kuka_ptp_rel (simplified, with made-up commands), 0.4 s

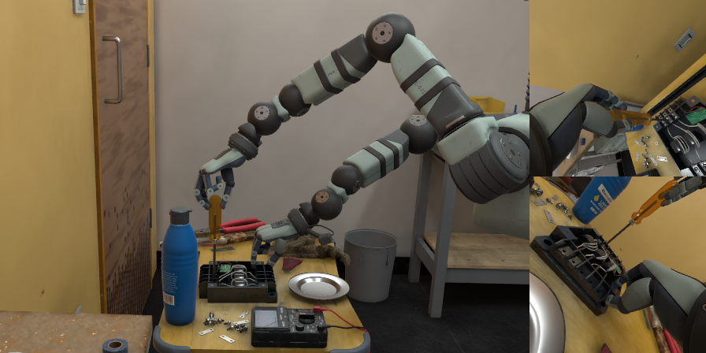R joints 88 -19 61 61 18 21 -58, 523 265 31, 22 22 -95, 64 70 31, 7, tips 13 25 104, 13 51 106, 6 38 53, -9 36 46. L joints 140 -4 -13 95 24 -22 28, 549 385 195, -13 14 -98, -63 -78 -3, 16, tips 12 -25 104, 20 -51 105, 5 -56 105, -9 -36 47. Torso joints 548. Camera -259 1230 566, 61 -75 -26, -77 -63 3

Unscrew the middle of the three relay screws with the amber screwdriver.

R: PTP_REL {A1 0.05, A2 0.04, A3 0.02, A4 0.16, A5 0.02, A6 0.11, A7 0.03}
R: GRIP(0.0)
L: PTP_REL {A1 -17.09, A2 -2.67, A3 -6.58, A4 -28.66, A5 17.09, A6 -36.43, A7 15.12}
L: GRIP(0.8)
